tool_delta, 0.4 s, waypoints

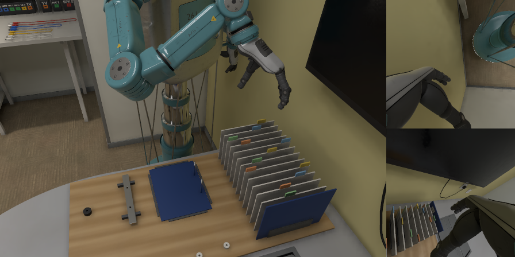R 178 409 606, 0 100 0, 77 0 -63, 96, tips 15 -12 123, 21 106 124, 4 106 125. L 151 704 1314, -53 59 61, -65 -74 15, 96, tips 15 12 123, 21 -106 124, 4 -106 125. Base. Camera 1592, 1 66 75, 100 -2 0

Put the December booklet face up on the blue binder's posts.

R505508517500501505500t500504501i500496501m500495500 L500500500 B500500500
